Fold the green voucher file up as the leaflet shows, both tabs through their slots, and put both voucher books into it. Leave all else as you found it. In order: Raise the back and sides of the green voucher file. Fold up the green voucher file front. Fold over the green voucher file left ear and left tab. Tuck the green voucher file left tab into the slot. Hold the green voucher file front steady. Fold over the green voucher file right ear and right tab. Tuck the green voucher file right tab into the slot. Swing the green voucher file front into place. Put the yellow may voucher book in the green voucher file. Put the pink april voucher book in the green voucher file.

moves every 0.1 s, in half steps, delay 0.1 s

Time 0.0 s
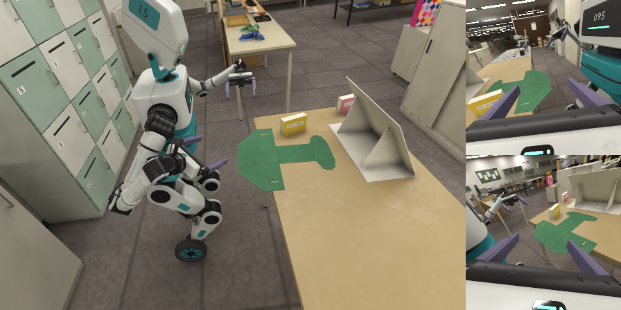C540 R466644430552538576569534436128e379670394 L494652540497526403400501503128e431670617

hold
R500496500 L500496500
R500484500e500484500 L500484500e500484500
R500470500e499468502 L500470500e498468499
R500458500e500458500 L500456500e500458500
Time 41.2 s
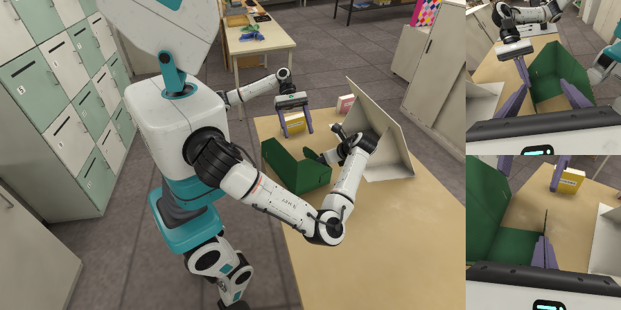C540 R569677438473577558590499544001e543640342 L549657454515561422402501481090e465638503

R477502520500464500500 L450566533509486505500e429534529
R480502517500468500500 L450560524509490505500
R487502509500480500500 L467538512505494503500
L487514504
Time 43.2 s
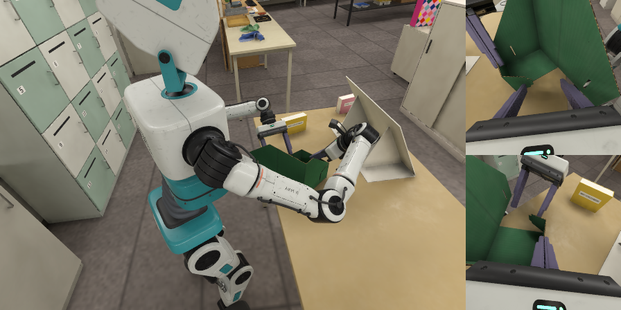C540 R564677442458576549575499566001e546637351 L534686446521567429404500472090e447653500

L500502504
L486502533500500500500
L492498547
R500502500 L507494544
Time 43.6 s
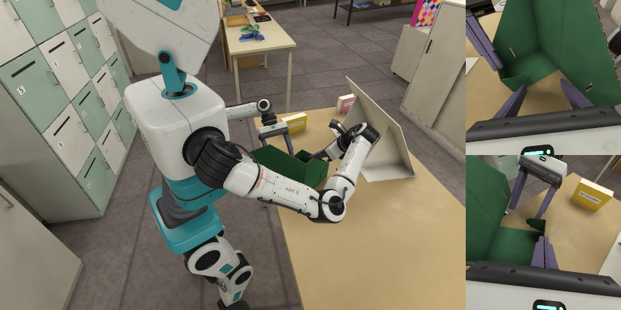C540 R564677442458576549575499566001e546637351 L534686449521567429404500472090e445652502

L531494527
L551498510501500498500
L557500502
L553500502503500499500
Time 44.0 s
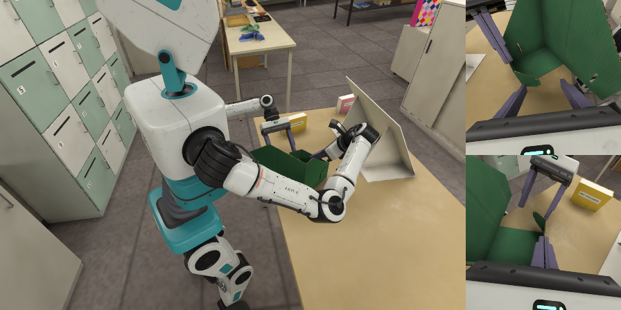C540 R564677442458576549575499566001e546637351 L541685454521567429404501472090e454648500

L533500501
L513500500
L504500502
hold
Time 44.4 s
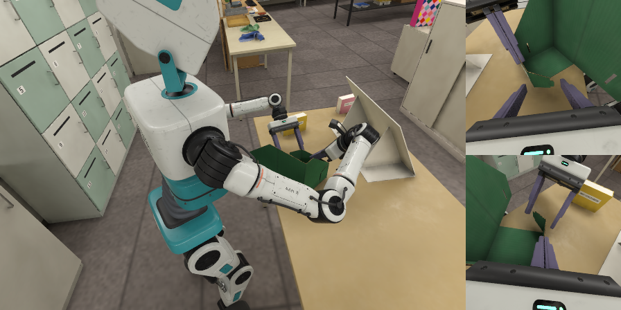C540 R564677442458576549575499566001e546637351 L547685454521567429404501472090e458646499

hold
hold
L507500499500512500500
L513500497500524500463
L511500496500518500500
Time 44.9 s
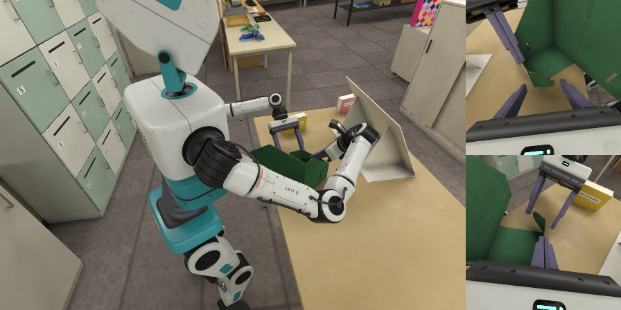C540 R564677442458576549575499566001e546637351 L549685454517567428402501478090e464643497

hold
hold
hold
L504500502500500500500
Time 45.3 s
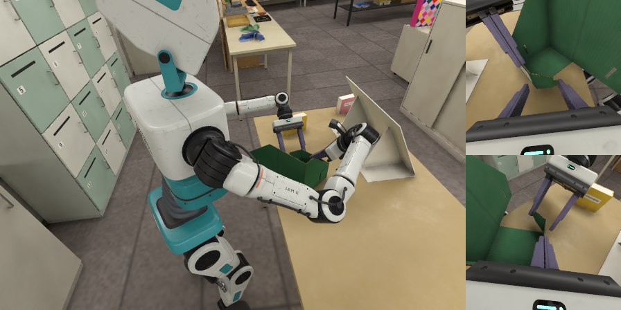C540 R565677442459577549576499565001e546637351 L549685453513567427401501484056e465642497

R492502503500498500500 L508500502500500500486
L504498504
L495500506500498500489
L494500512
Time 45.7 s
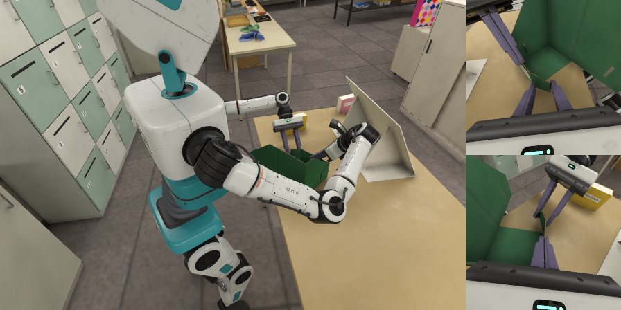C540 R564677442458577549575499566001e546637351 L549685455513568427401501483031e465642498

L497500510500498500490
L503500513500496500500
L504500511500496500490
L506500514500494500500
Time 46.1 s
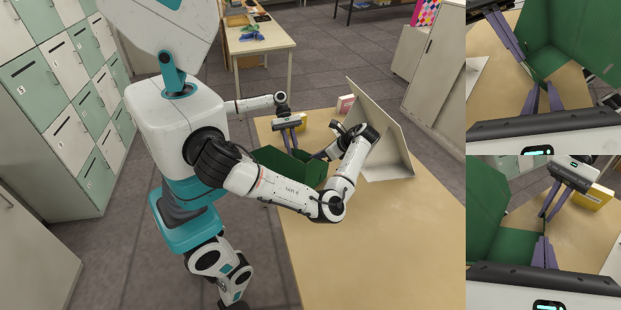C540 R564677442457576549575499567001e546637351 L549685458515568428402501480014e464642499

L505500507500496500500
L504500506500498500503
hold
hold
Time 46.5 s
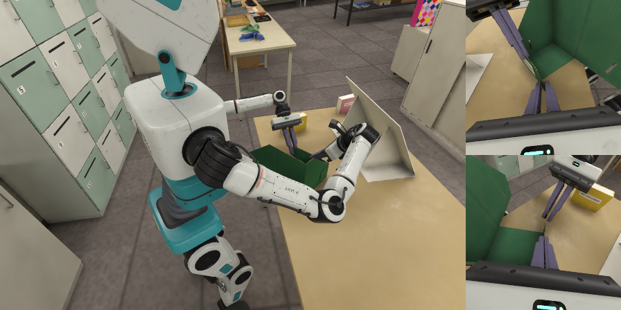C540 R564677442458576549575499566001e546637351 L550685459517568428403501478011e464642499

R500500500500500500500 L500500500
L502500501500498500496
L511500505498492499500
L519500507498488499500
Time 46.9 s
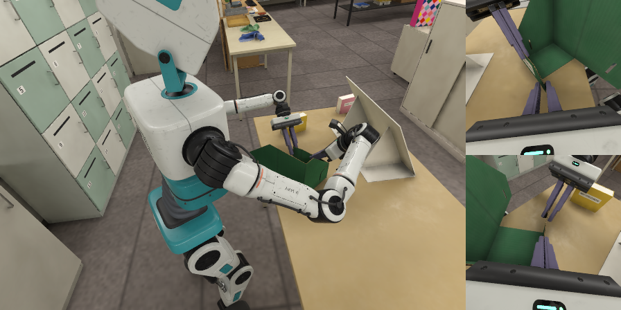C540 R564677442458576549575499566001e546637351 L550685460518567428403501476015e463642499

L513500505500492500500
hold
hold
L500500500500500500495
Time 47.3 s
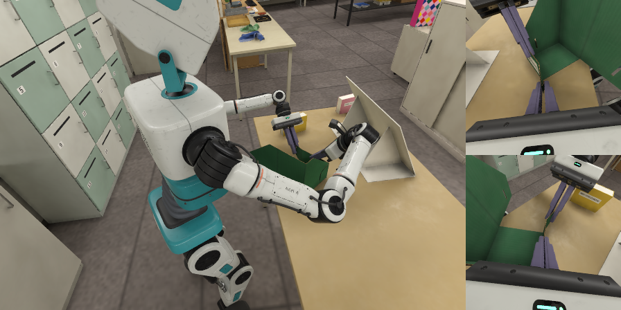C540 R564677442458576549575499566001e546637351 L552685461522567429404501472008e463642499

hold
L500500500500500500540
L500500500500500500540
L500500500500500500540
L500500500500500500540
L500500500500500500540
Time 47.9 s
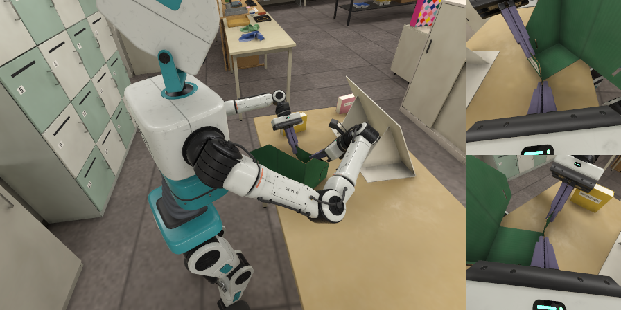C540 R564677442458576549575499566001e546637351 L553685461522567429404501472008e463642499

L500500500500500500540
L500500500500500500534
hold
hold
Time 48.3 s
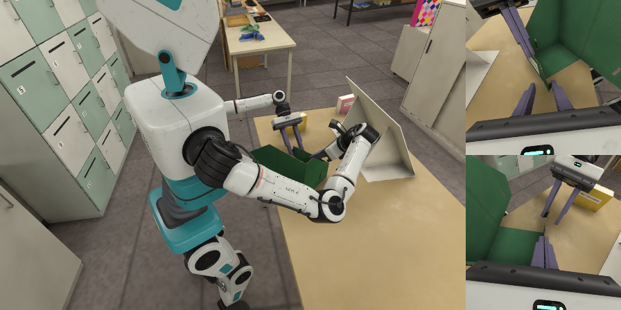C540 R564677442458576549575499566001e546637351 L553685461522567429404501472051e463642499

hold
hold
hold
hold
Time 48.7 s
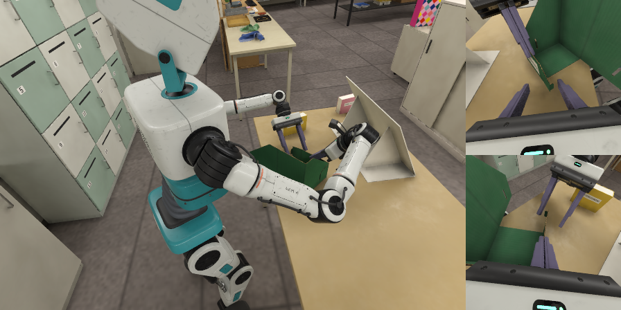C540 R564677442458576549575499566001e546637351 L553685461522567429404501472075e463642499

hold
hold
L484476496499500502515
L467452494
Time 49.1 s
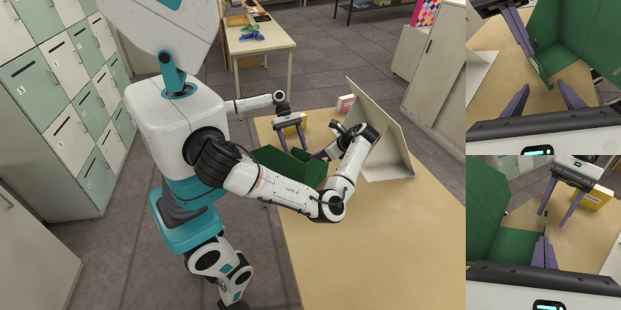C540 R564677442458576549575499566001e546637351 L552685460522567429404501472075e462643500

L449440503499494502500
L436438515499488502500
L428436522497486501500
L427440519497486501500
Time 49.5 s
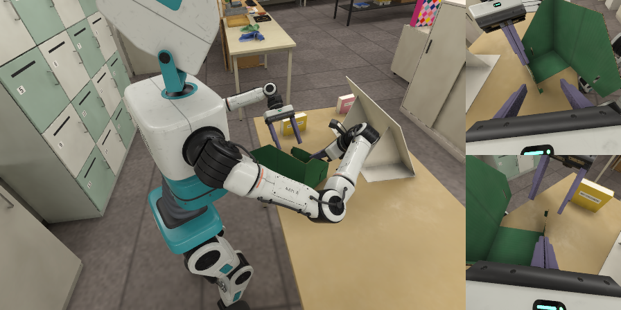C540 R564677442458576549575499566001e546637351 L541671462526567431406500466090e448646507

L423456497499486502500
L418470472499484502500
L419482457498484499500
L428492452498484499500
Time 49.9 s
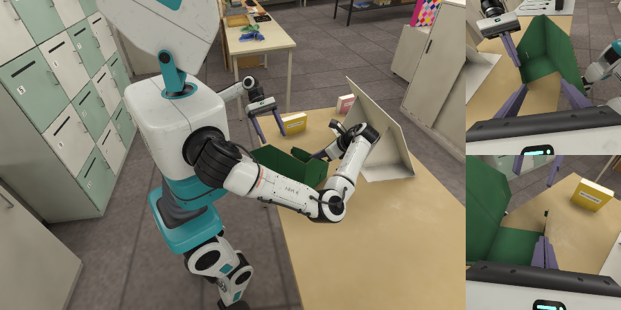C540 R564677442458576549575499566001e546637351 L523662459534567435411501454090e430649511

L449510454497484501500
L475526461497486501500
L510540480499488502500
L536546505499488502500
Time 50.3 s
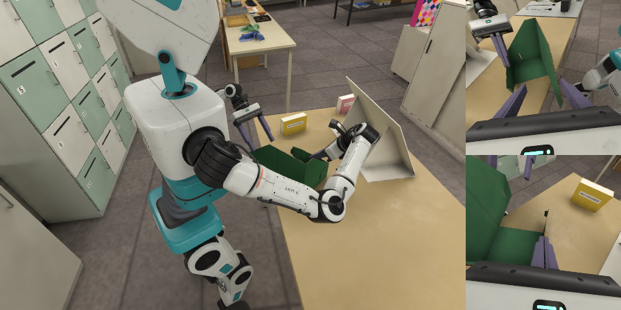C540 R564677442458576549575499566001e546637351 L515666450542567438417500444090e421653508

L551544528500480500500
L555540541500472500500
L559538539500466500500
L563538530500464500500
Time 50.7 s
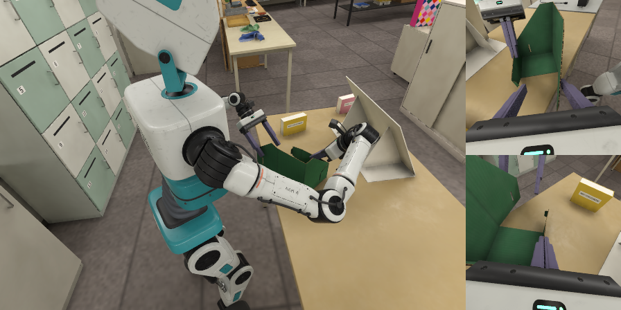C540 R564677442458576549575499566001e546637351 L526675457551567446428499431090e422656504

L563536514501464498500
L560532501503466499500
L552524490503472499500e525530446
L544514484501478498500e527532438
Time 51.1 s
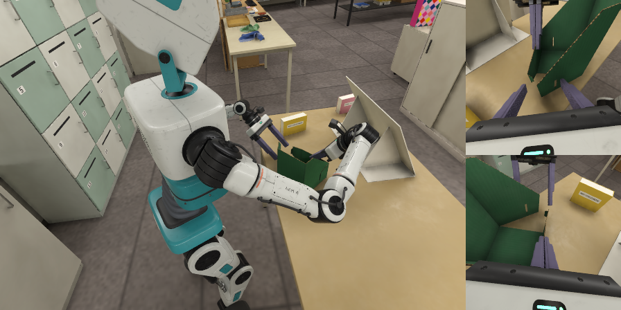C540 R564677442458576549575499566001e546637351 L539682459563567461447500415090e427661495

L535508475500488500500e526528435
L526504466500496500500e527522438
L513500466e516518443
L498500468e505518446
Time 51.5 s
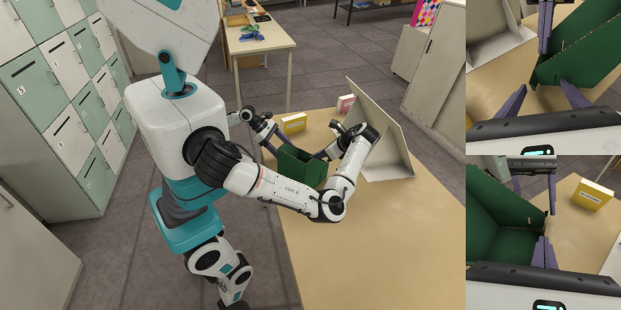C540 R564677442458576549575499566001e546637351 L546684453566567465454500411090e432667482

L486500470500502500500e492516449
L478500473500506500500e486514457
L475500474500514500500
L475500474500524500500
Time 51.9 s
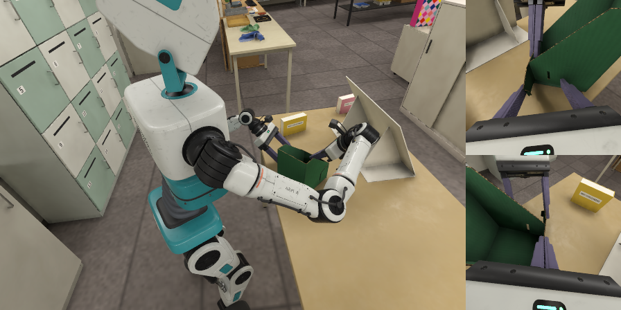C540 R564677442457576549575499567001e546637351 L543684447565567463451500413090e430669474

L480500477500532500500
L487500478500536500500
L494500481499538502500
L497500485499534502500
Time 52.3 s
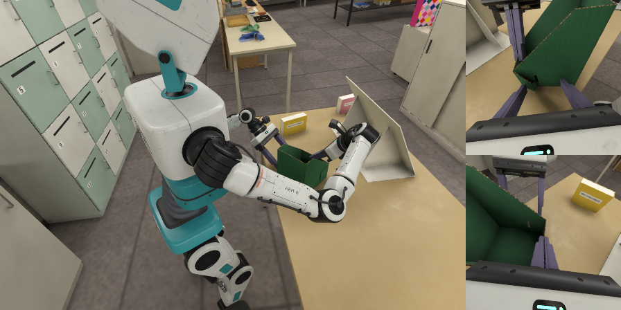C540 R564677442457576549575499567001e546637351 L539684442554567449432500427090e434667480

L501500489500520500500
L500500496
L496498503
L489496512
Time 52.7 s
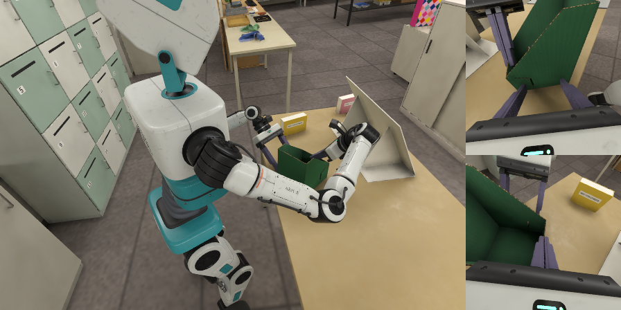C540 R564677442458576549575499566001e546637351 L538684441547567443423500436090e436666482

L484484523
L480468526
L483458520
L489458512
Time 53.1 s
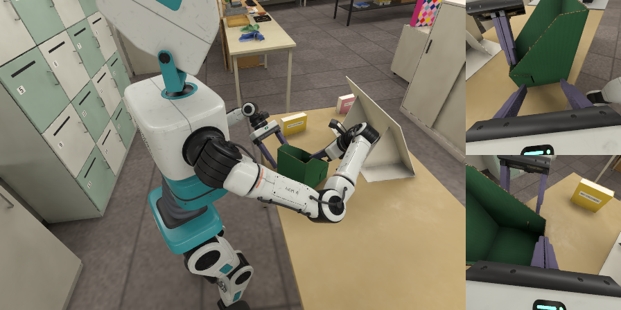C540 R564677442458576549575499566001e546637351 L535679445548567443423500436090e435665485

L495470506
L499488502
L500496500
hold
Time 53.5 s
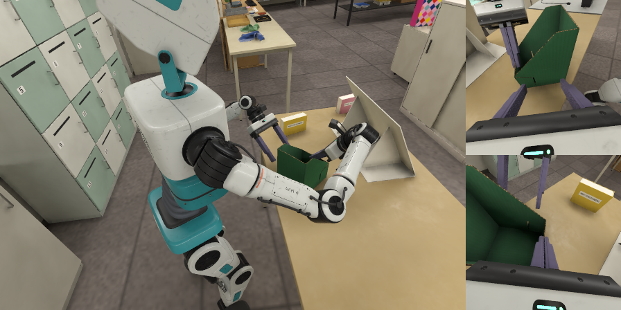C540 R564677442458576549575499566001e546637351 L534674446548567443423500436090e436664486

hold
hold
R488498501500484500500 L504496527500486500500
R476498499500470500500 L509492554500470500500
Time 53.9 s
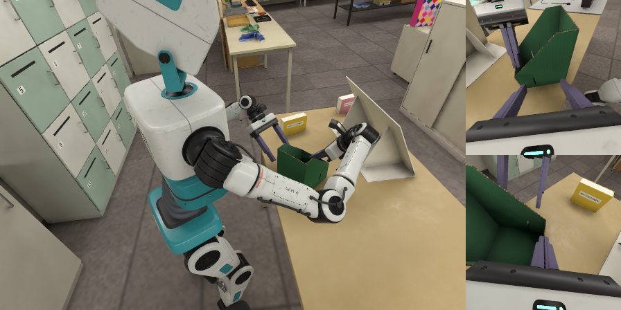C540 R563677442456576547572499569001e547637353 L534673448550567445426500433090e435664487

R469498500500464500500 L510490564498464499500
R468498497500464500500 L510490564500466500475
R467498494500464500500 L510492564500466500500
R468498493498464499500 L511490566500464500500
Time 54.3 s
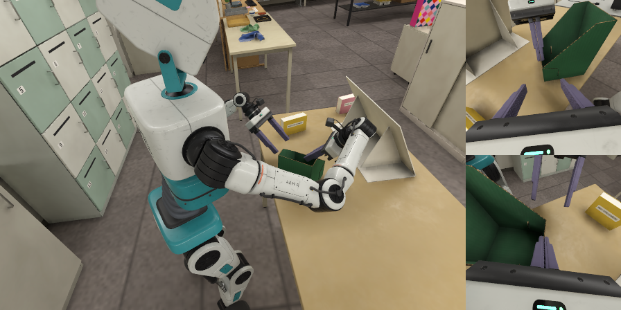C540 R556677441445576534551499586001e548634360 L536671462562567459446500416090e430665486

R466498492498464499500 L510490564500464500500
R464498491500464500500 L509490563500466500500e501512467
R465500489499464502500e508480524 L508488564501466498500e514518442
R466500487499464502500e510474521 L508490564502464501500e523516433
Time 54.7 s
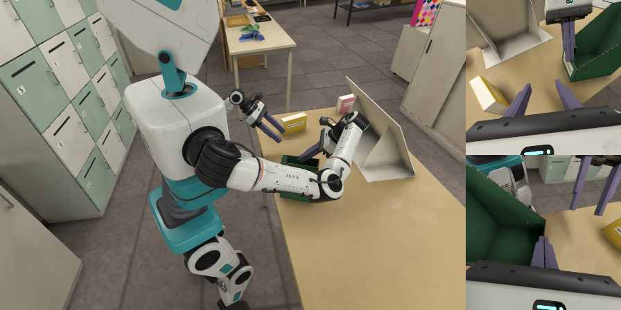C540 R549677439438576517525499597001e549631366 L538669476571566477469499405065e430668480

R467502486500464500500e509476518 L508492564502464501500e529510434
R468502484500466500500e506482514 L508490564502464501500e535506435
R479500489498478499500e504488511 L506490564502464501500e539502437
L506490564500464500500e535498453
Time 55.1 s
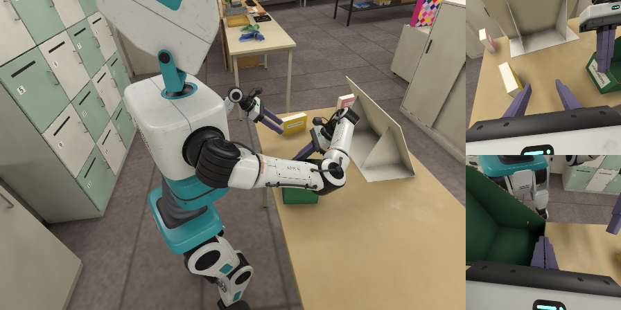C540 R543677436436576502503499600001e550627369 L539667491574567497496500400065e437669466

L505490565500466500500e523496485
L504490567502466501500e514496507
L505488565502464501500e517494506
R500500500500500500525 L504490558500466500500e521494499
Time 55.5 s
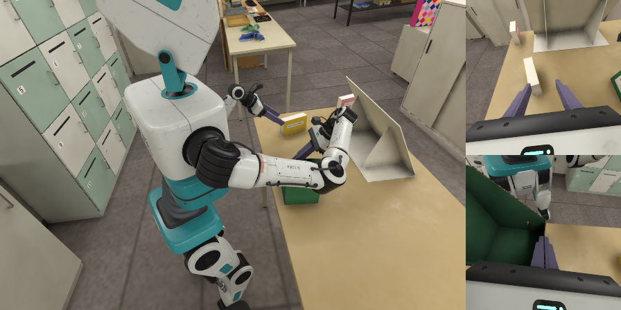C540 R543677436436577502502499600001e550627369 L540664505572567516522500402065e442668465

L502494535500480500500
L500498513
hold
hold
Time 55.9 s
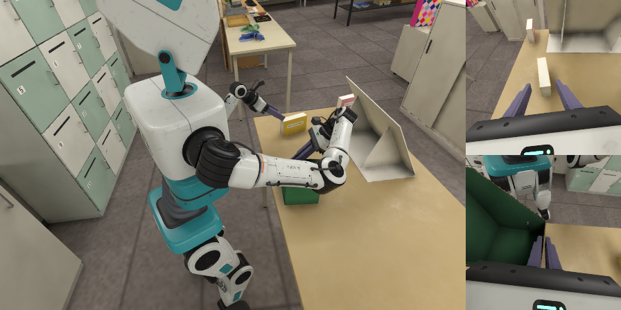C540 R543677436436577502502499600026e550627369 L540664510571567522531500405065e444667465

hold
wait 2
R500456504e515468497
R503414504e527436487
R517408480501500494500e533420465
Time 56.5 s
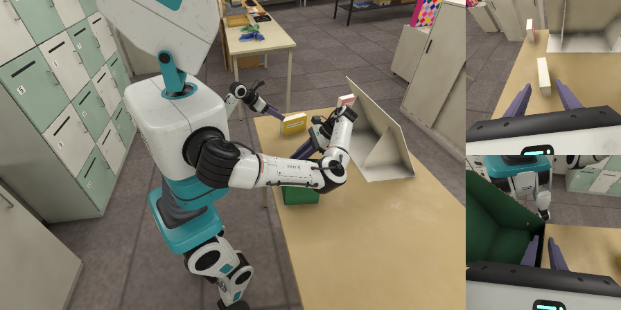C540 R543671437436577502502499600026e553620368 L540664510571567522531500405065e444667465

R532424451499500488500e530424446
R541430438500500487500e524426436
R541432438500500487500e516430438
R540432439498500486500e508430444
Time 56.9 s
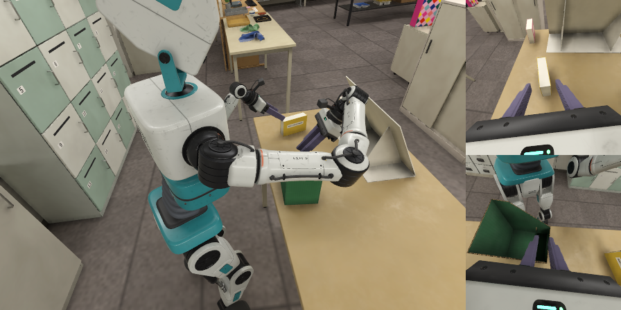C540 R550654427443582502502499600026e559604355 L540664510571567522530500405065e444667465

R541434438499500484500e503436445 Le498500499
R547450430498500481500e497442440 Le502500501
R551474422498500481500e493458438
R551508422498500481500
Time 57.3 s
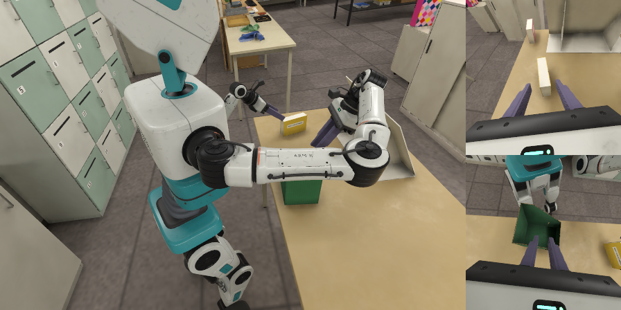C540 R559642413455589502503499600026e558592342 L540664510571567522530500405065e444667465

R549538426498500481500
R542560434499500484500
R536566447499500488500
R521546468499500493500
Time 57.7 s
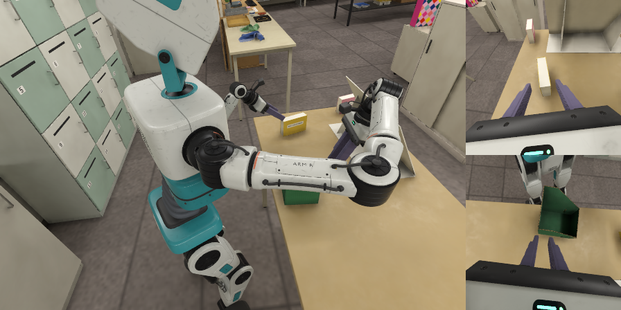C540 R569651397466594502503498600026e556595329 L540664510571567522530500405065e444667465

R508518488
R501502498499500497500
hold
hold
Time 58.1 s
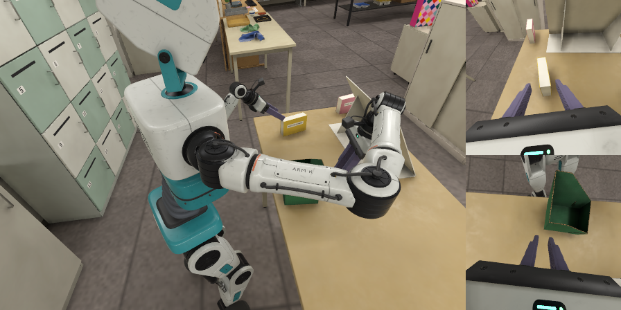C540 R571655395469595502503499600026e555596328 L540664510571567522530500405065e444667465

hold
L516520504500498500500
L532540507
L536546509e495502511
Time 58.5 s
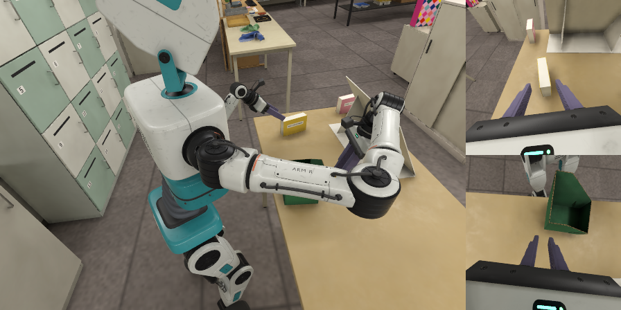C540 R571655395469595502503499600026e555596328 L543667510570567523531500405065e444667464

L531540509e494502517
L525534508e500500504
L522528505e508498488
L514516503e507498486
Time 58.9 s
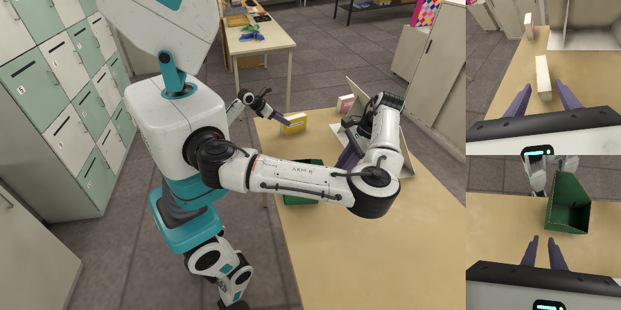C540 R571655395469595502503499600026e555596328 L549675512570567523531500405065e445667465

hold
R500500500
L500500500500500500460
L500500500500500500460
L500500500500500500460
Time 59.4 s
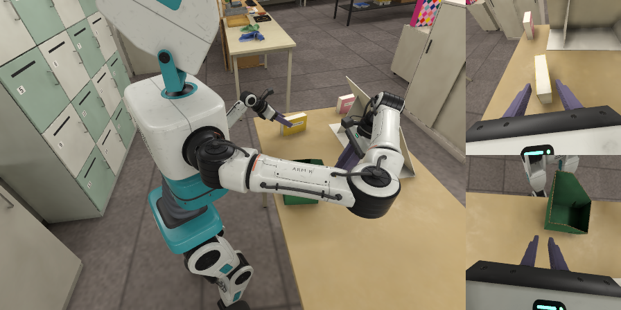C540 R571655395469595502503499600026e555596328 L550676512570567523531500405065e445667464

hold
L500500500500500500460
L500500500500500500465
L500498500
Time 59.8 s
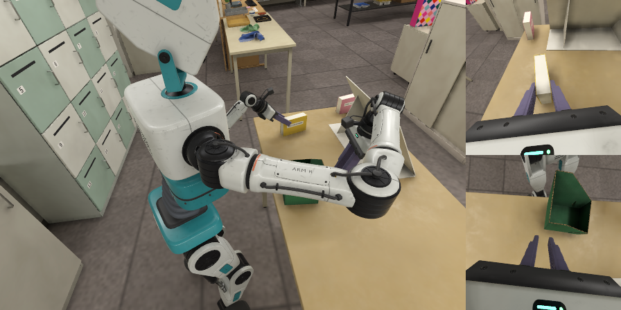C540 R571655395469595502503499600026e555596328 L550676512570567523531500405035e445667464

L500480500e515496488
L500464496500502500500e528492480
L505456478501516498500e522492496
L504466462501530498500
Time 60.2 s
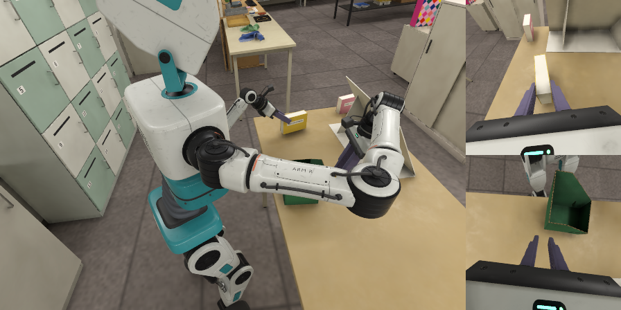C540 R571655395469595502503499600026e555596328 L551671510571568519526500404035e449666463

L505470455501534498500
L506472454501536498500
L507472452501536498500
L504472453501536498500
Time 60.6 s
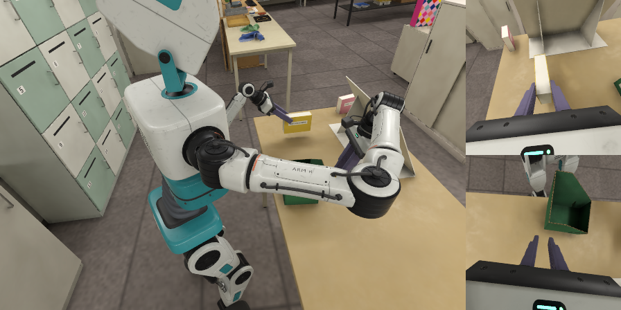C540 R571655395469595502503499600026e555596328 L552665500574567500500500400035e451664468

L505472451500536500500
L504472453498536499500
L502472452499536497500e513488527
L501474453501534498500e513486527
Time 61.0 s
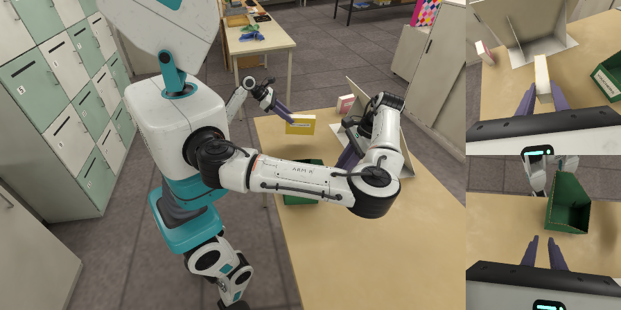C540 R571655395469595502503499600026e555596328 L553659490571567479472500404035e455661473

L501474453501534498500e515482532
L501472453498536499500e520480531
L501472453498536499500
L500472455499536497500
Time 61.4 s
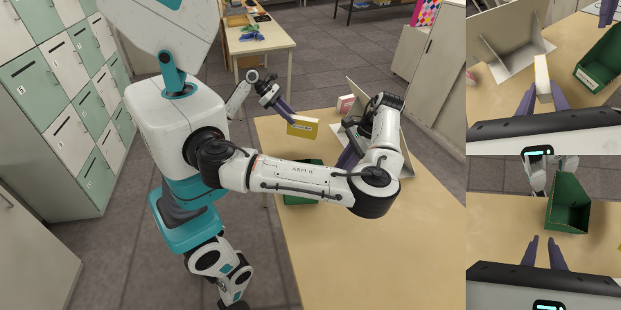C540 R571655395469595502503499600026e555596328 L553654479563567461448499415035e459657479

L499472453501534498500
L499472453500534500500e524472523
L498472454498536499500e520468535
L498474459499536497500e520466535
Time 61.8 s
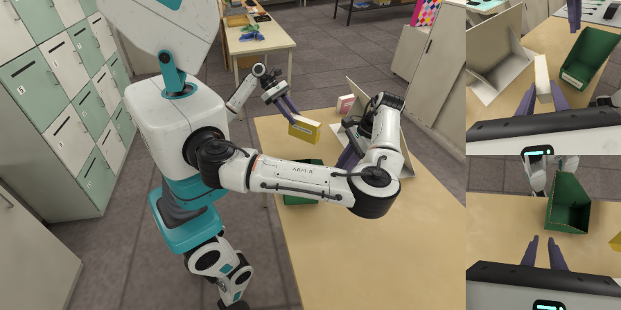C540 R571655395469595502503499600026e555596328 L553648469550567445427500432035e465650485

L498474456499534497500e522464531
L498472456498534499500e524460528
L498472456498536499500e528458525
L497472458501536498500e529454522
